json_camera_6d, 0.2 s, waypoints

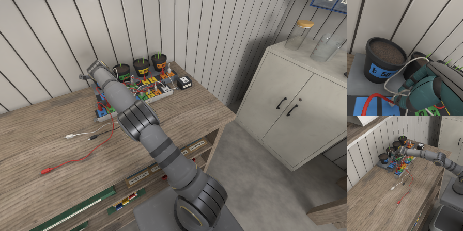R -322 -152 784, -23 54 81, 10 -81 57, 1, tips 13 29 104, 14 48 106, 5 37 63. Base. Head -30 49. Camera 570, 0 -66 -75
{"arm": {"position": [-0.322, -0.152, 0.784], "rotation": [-0.968, -0.216, -0.131, 0.104, -0.813, 0.572], "gripper": 0.001, "thumb": [0.013, 0.029, 0.104], "index": [0.014, 0.048, 0.106], "middle": [0.005, 0.037, 0.063]}, "base": [0.000, 0.000, 0.000], "head": [-0.532, 0.849]}

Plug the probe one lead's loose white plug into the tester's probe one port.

{"arm": {"position": [-0.322, -0.150, 0.788], "rotation": [-0.968, -0.216, -0.131, 0.104, -0.813, 0.572], "gripper": 0.000, "thumb": [0.013, 0.033, 0.104], "index": [0.014, 0.043, 0.106], "middle": [0.005, 0.037, 0.062]}, "base": [0.000, 0.000, 0.000], "head": [-0.531, 0.849]}
